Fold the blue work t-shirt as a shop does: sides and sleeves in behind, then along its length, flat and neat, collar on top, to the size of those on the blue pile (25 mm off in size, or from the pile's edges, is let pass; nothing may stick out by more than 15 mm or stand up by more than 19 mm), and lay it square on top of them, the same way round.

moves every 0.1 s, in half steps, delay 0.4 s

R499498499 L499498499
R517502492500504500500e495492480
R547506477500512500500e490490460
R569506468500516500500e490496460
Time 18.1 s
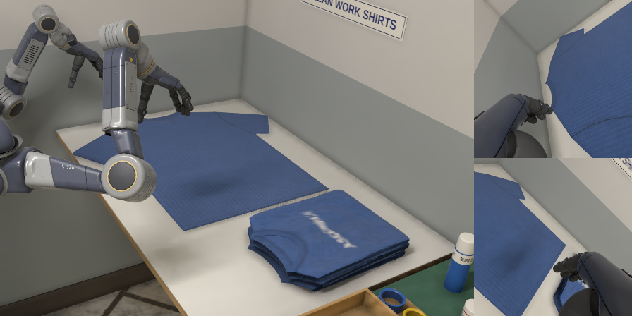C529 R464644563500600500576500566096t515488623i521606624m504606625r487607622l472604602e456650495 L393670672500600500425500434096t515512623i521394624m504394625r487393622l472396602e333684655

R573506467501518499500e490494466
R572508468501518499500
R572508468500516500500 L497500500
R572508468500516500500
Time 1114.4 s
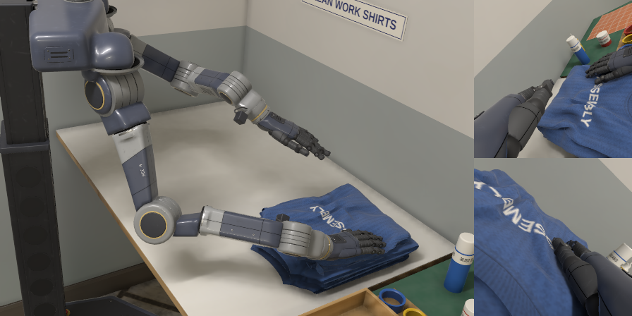C529 R582720524533592520579462548030t556604575i527643597m504653602r482645597l461623585e469684508 L545678574521598497404521517025t555396574i526363604m504348605r484366608l461379588e474653649

L479516484500490497500
Rr501499502 L478518482500490497500
L478518482500490497500
L478520482500488497500e498506480
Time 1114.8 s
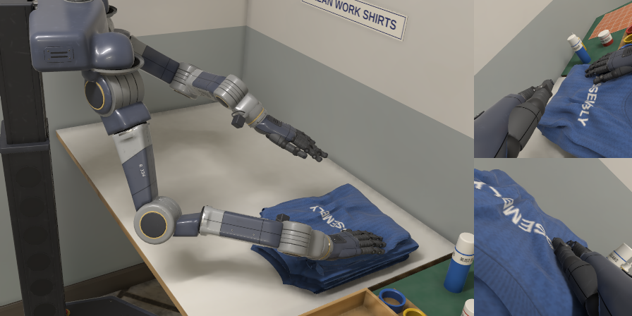C529 R581720524533592520579462548030t556604575i527644597m504653602r482645597l461623585e469684508 L543680572522598497403522513025t555396574i526363604m504348605r484366608l461379588e473655647

Rr501499501 L478522482500486494500e498504477
Rr501500500 L478524482500488494500
L478526482500488497500
Rr500498501 L478528482500486497500
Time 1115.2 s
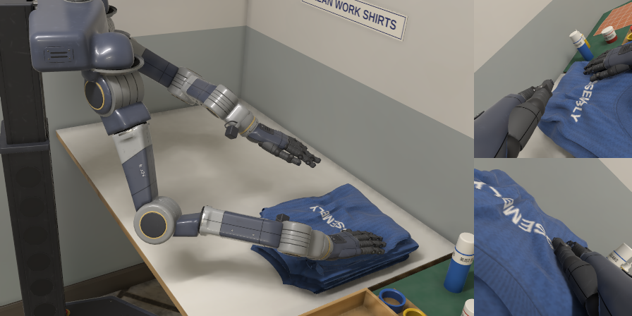C529 R581720524533592520579462548030t556604575i527644597m504653602r482645597l461623585e469684508 L539684568524597499403524506025t555396574i526363604m504348605r484366608l461379588e472657643

Rr500498501 L479528481500486494500
Rr500498501 L479528484500486494500
L479528484500486497500
Rr500499502 L482530484500486497500
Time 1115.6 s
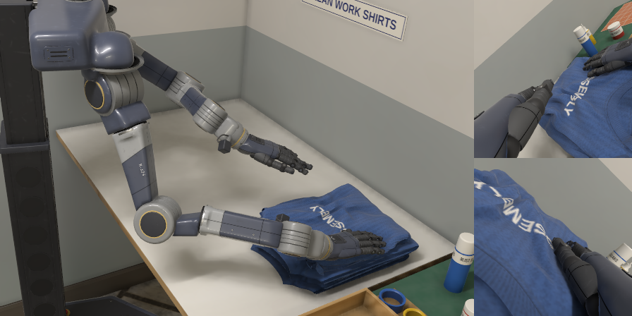C529 R581720524533592520579462548030t556604575i527644597m504653602r483646597l461623585e469683509 L534689564527596501404527496025t555396574i526363604m504348605r484366608l461379588e472659637

L484532483502486496500
L486532480502486496500
Rm500497504r500498502 L488532478502488496500
L489534480500488494500
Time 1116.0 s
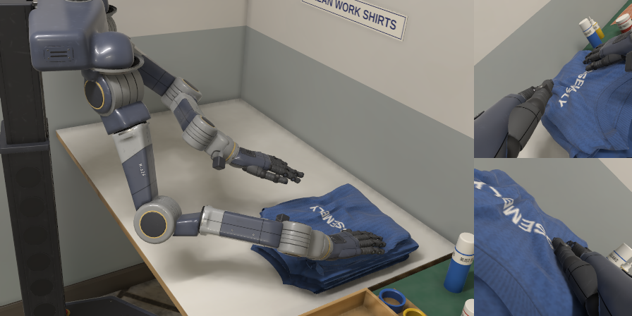C529 R581720524533592520579462548030t556604575i527644597m504653602r483645597l461623585e469683509 L530695560530595505406530486025t555396574i526363604m504348605r484366608l461379588e470662630

L493534484500488494500
L496534490500488497500
L497532494
L499532496500498500500
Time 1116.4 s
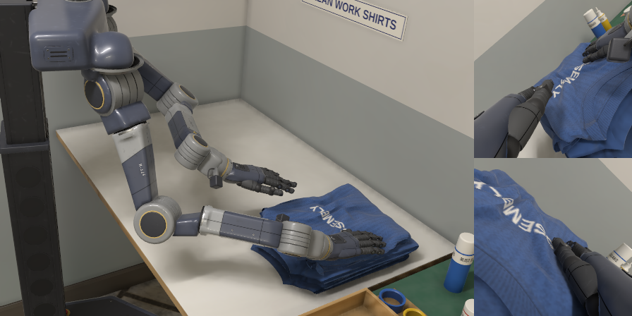C529 R581720524533592520579462548030t556604575i527644597m504654602r483645597l461623585e469683509 L528702556532594509409533476025t555396574i526363604m504348605r484366608l461379588e468663622

L500530500e498500489
L500528500
Rm500496503 L500526500
Ri500494505 L499526501
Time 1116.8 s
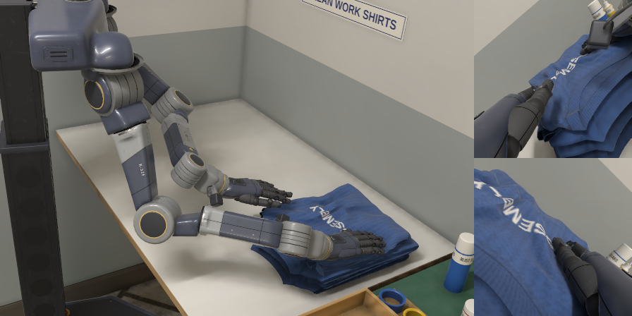C529 R581720524533592520579462548030t556604575i527644597m504654602r483645597l461623585e469683509 L527710553533594512412535469025t555396574i526363604m504348604r484366608l461379588e465664615

L499522501
L497520500
L497514500500500500500
Rm500497504r500499502
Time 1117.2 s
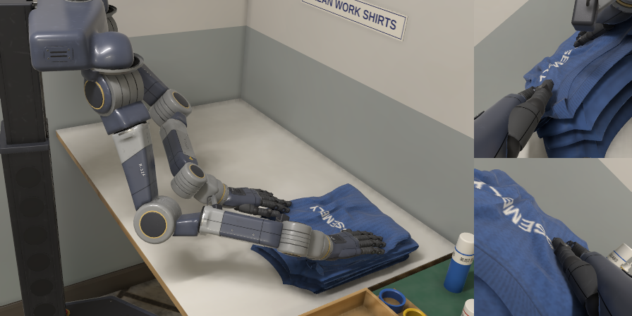C529 R581720524533592520579462548030t556604575i527644597m504653602r483645597l461623585e469683509 L527717553533594512412535469025t555396574i526363604m504348604r484366608l461379588e464664613

Ri501495506 L501508501
L501506499
L503506497
L503506497
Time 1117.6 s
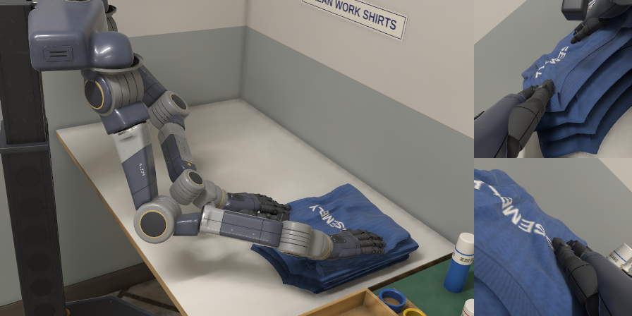C529 R581720524533593519579462548029t556604575i527643596m504653602r482645597l461623585e469683509 L527720553535593512412537469027t555396574i526360601m504348604r484364606l461379588e463665612

L502506496
L502506496
L502504496
L503504494
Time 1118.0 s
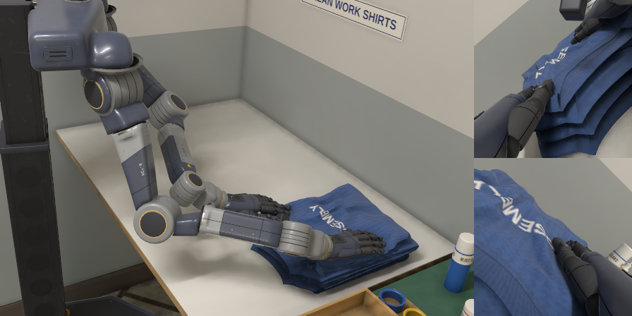C529 R581720524533593519579462548030t556604575i527643597m504653602r482645598l461623585e469683509 L528720552536593513413538469027t555396574i525360601m504348604r483364606l461379588e463665611

Rr500498501
L502506496
L502506496
Ri500495506 L503506494
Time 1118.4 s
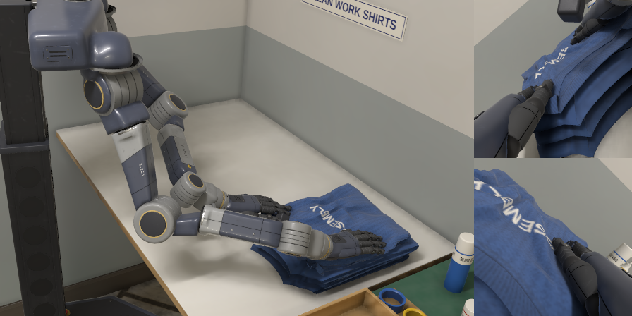C529 R581720524533592519579462548030t556604575i527643597m504653602r482645598l461623585e469683509 L528720552536592513413538469027t555396574i524360601m504348604r482363606l461379588e462664610

Rm500497504 L503506494
L502504496
L502504496
Rr500499502 L502506496
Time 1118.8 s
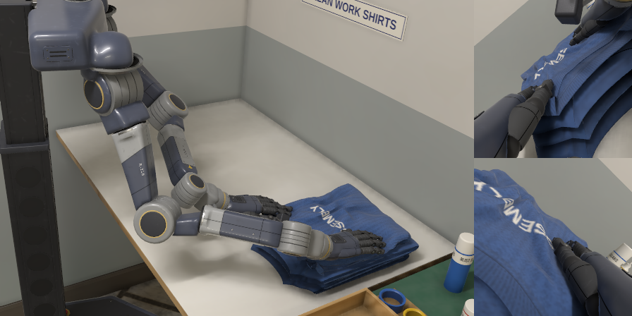C529 R581720524533592519579462548030t556604575i527643597m504653602r482644597l461623585e470683509 L529720551536592513413538469027t555396574i524360601m504348604r482363605l461379588e462664609

L500506494
L500506494
Ri501494506 L502506493
hold
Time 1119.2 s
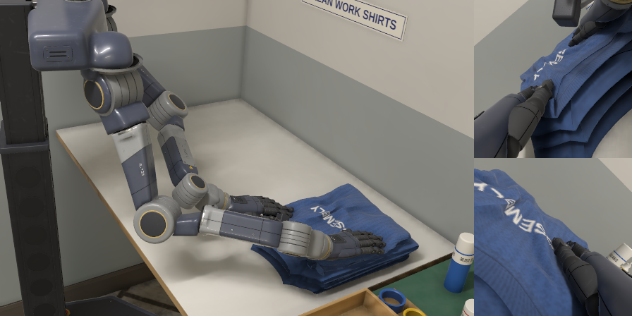C529 R581720524533592520579462548030t556604575i527644597m504654602r482644597l461623585e469683508 L529720550536593513413538469027t555396574i524360601m504348604r482363605l461379588e462663608

L502504496
L503504494
hold
Ri501495505m500496503
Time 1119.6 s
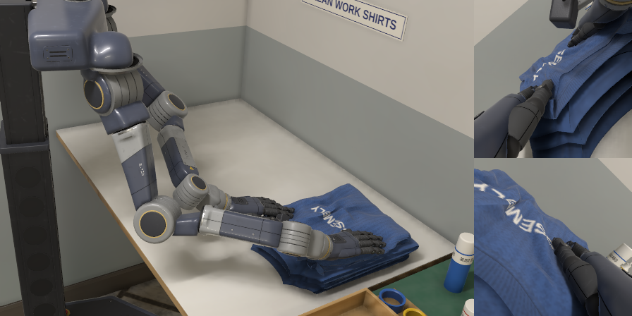C529 R581720524533592520579462548030t556604575i527643597m504654602r482645598l461623585e469683509 L530720549536593513413538468027t555396574i524360601m504348604r482363605l461379588e462663606

Rr500499501
L499506499
hold
L499500499
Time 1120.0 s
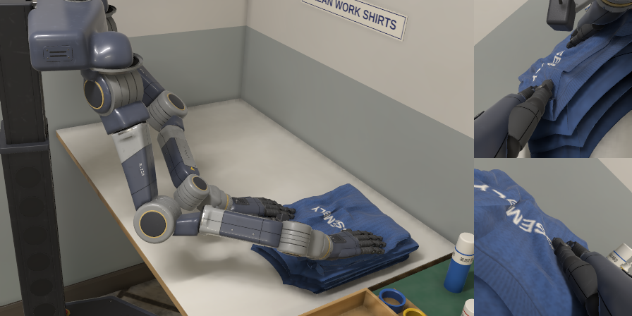C529 R581720524533592520579462547030t556604575i527643597m504653602r482645598l461623585e469683509 L530720549536593513413538468027t555396574i524360601m504348604r482363605l461379588e462662605

L499490499
Rm500497504 L499480499
L499472499
Rm500497504 L500466500
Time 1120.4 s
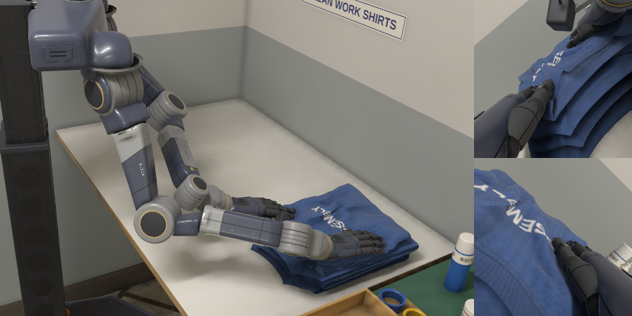C529 R581720524533592520579462547029t556604575i527643597m504653602r482645597l461623585e470683509 L530720549536593513413538468027t555396574i524360601m504348604r482363605l461379588e462662605

Ri500495506 L500462503
L500460506500504503500
L498458507500508503500e519490526
L500456511500508503500
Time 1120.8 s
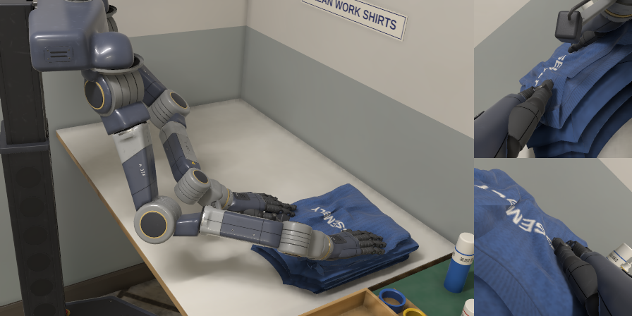C529 R582720524533592520579462548030t556604575i527643597m504653602r482645597l461623585e469683508 L530715548534593512412536469026t555396574i526363604m504348604r484366608l461379588e463662607

L501456516498508504500
Rm500496504 L502458517498510504500
L504460519498512504500
L505462520498514504500
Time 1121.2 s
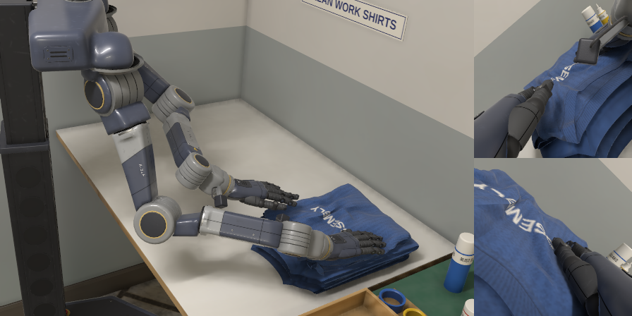C529 R581720524533592520579462548030t556604575i527644597m504654602r482645597l461623585e469683509 L530706549533594511410535473026t555396574i526363604m504348604r484366608l461379588e466661611

Rm500497504 L509462522500516506500
Ri500494505 L512464524501518504500
L513464526500518506500
L516466529500516506500e511488544
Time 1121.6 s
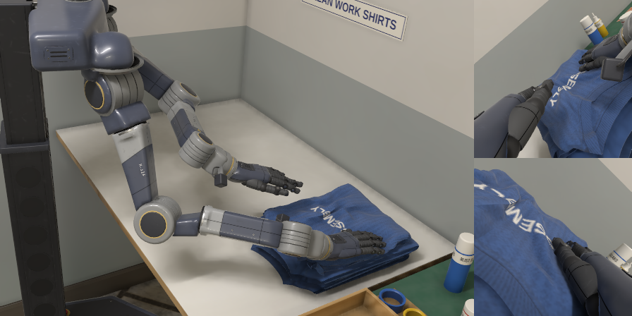C529 R581720524533592520579462548030t556604575i527644597m504653602r482645597l461623585e469683509 L531697553531595507407532480026t555396574i526363604m504348604r484366608l461379588e469660619

L519468532498516504500e511486544
Ri500495506 L519470532500516503500
L519474532501516504500
L522476532500514506500
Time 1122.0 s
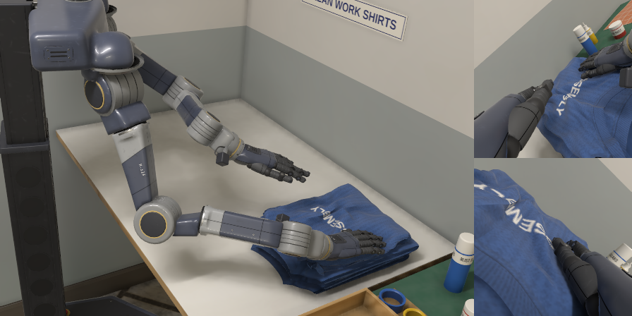C529 R582720524533592520579462548030t556604575i527643597m504653602r482645597l461623585e469683509 L534690558528596503404528492026t555396574i526363604m504348604r484366608l461379588e471659629

L523478533498512504500
L522480532500512503500
L520482530500512503500
L520484528500510503500
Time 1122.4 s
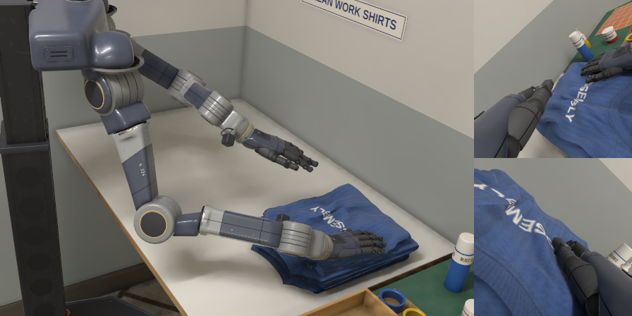C529 R581720524533592520579462548030t556604575i527643597m504653602r482645597l461623585e469683509 L538684565525597500403525504026t555396574i526363604m504347604r484366608l461379588e473657638

L518488525500510503500
Rm500496504r500498502 L512492519m500499498
L504496510499502501500
hold
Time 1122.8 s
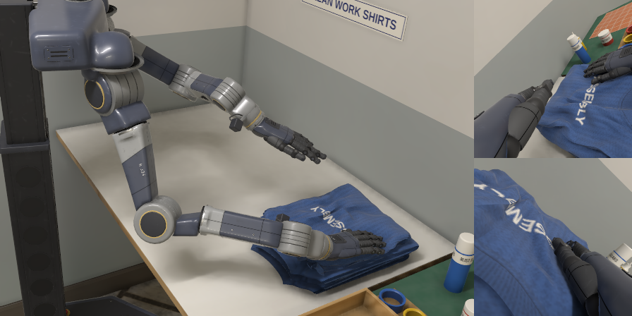C529 R581720524533592520579462548030t556604575i527643597m504654602r482645597l461623585e469683509 L543680571522598498403522513026t555396574i526363604m504347603r484366608l461379588e473655645

Lm500497496
hold
Rm500497503r500499501 Lt504502501i500501501m500497496
Lt519519512i499508508m501503503r500509506l500501501
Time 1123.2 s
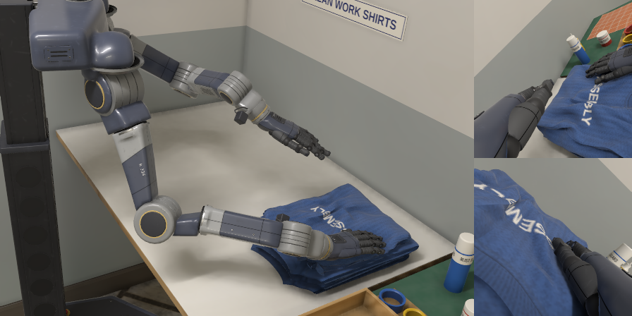C529 R582720524533592520579462548030t556604575i527643597m504653602r482644598l461623585e469683509 L545678574520598497404521516025t555396574i526363604m504349605r484366608l461379588e473654648

Lt522547530i499519515m501517513r501547513l501517512
Lt500576544i499522515m502530517r504585490l510559513
Lt457591540i499522512m501539514r505579458l517578484
Lt445573522i499515507r506546447l515561463
Lt457544504l511525463
Rm500497504 Lt481520497l505501482
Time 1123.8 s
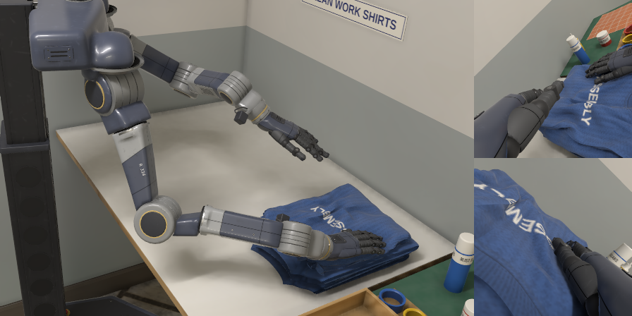C529 R582720524533592520579462548030t556604575i527643597m504653602r482645597l461623585e469683509 L545678574520598497404521516035t572413585i525370611m505354611r484380616l461383591e473654648

Lt490508498r500500496l502500494
L501500501500502500500t493490500i500507500m501509500l501500496
L507504502499504499500t495484501i500511500m501513500
L513506505499506499500t498485501m500513501
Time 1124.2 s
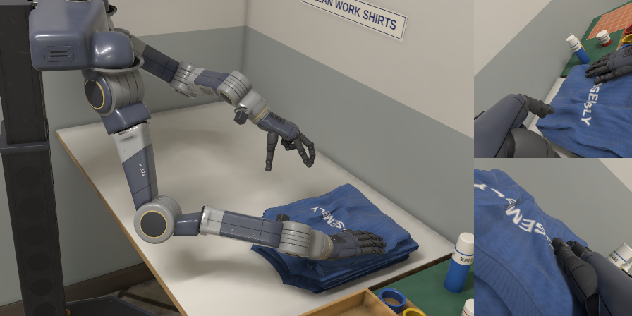C529 R582720524533592520579462548030t556604575i527643597m504653602r482645597l461623585e469683509 L545678574520598497403521516095t526505625i524396625m506392625r490460570l478461568e473654648

L514506506499508499500t500488500i500510499m500513500
L515506505499510499500t500487500i500512500m500512500
Rr500499502 L515508505500510497500t500487500i500513500m500512500e501494510
L517510506500510497500t500488500i500513500m500512500
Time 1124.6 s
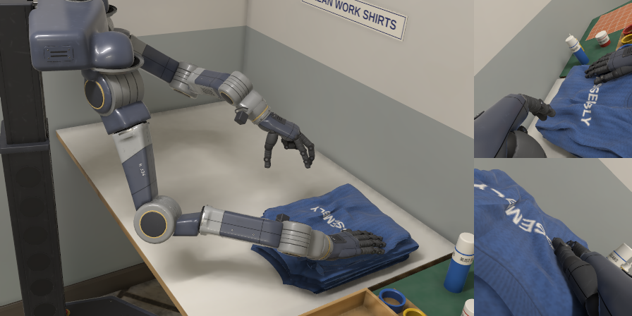C529 R581720524533592520579462548030t556604575i527643597m504654602r482645597l461623585e469683509 L546679574521598496404521518085t515502624i523404626m507401625r490460566l479461561e473654648

L520510506500512500500t500501500i500501500m500504500
Ri501495506 L520510506500512500500t500492499i500504500m500504499r500500499l500499498
L521510505499512499500t500499500i500503500m500503500r500499500l500500499
Rm500496503 L521512505499512499500t500497500m500505500
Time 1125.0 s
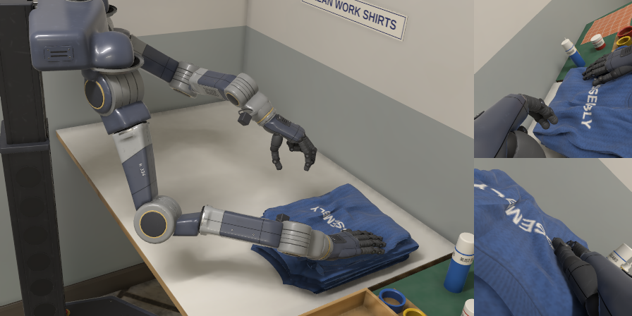C529 R581720524533592520579462548030t556604575i527643597m504654602r482645597l461623585e469683509 L549680575521598494406522524054t515487624i523418625m506416625r490460566l479461560e473654650

L522512506499514499500i500503500r500500501l500500501
L524512508499514499500t501487498i500506499m500505499r500500499l500500499
L524510508499514499500t500499500i501500500m500500501r500501500l500500501
Rm500497504 L522510506497514497500i500499500m500500501
